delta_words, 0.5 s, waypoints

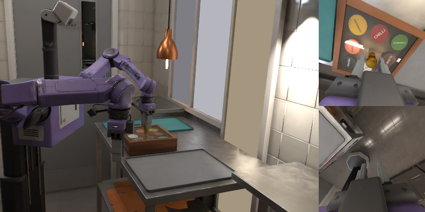R -113 365 876, 0 100 0, -9 0 -100, 32. L -51 450 1503, 0 100 0, 54 0 -84, 40. Base. Camera 561, 1 22 97, 100 -4 0

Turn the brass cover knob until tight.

R right 0 L up 1 ccw 23
